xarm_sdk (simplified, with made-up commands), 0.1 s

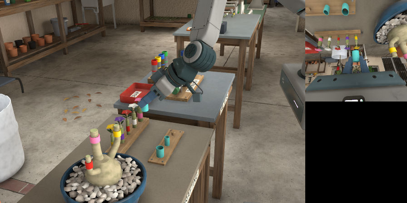R 624 206 217, 73 -10 -67, 14 99 0, 21. Base. Camera 436 1054 620, 17 -89 -42, -98 -17 -4
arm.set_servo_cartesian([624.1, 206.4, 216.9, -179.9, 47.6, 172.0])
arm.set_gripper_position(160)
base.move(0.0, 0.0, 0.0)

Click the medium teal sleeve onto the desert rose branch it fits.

arm.set_servo_cartesian([643.0, 250.5, 241.8, -180.0, 47.7, 172.1])
arm.set_gripper_position(0)
base.move(0.1, 0.0, 0.0)
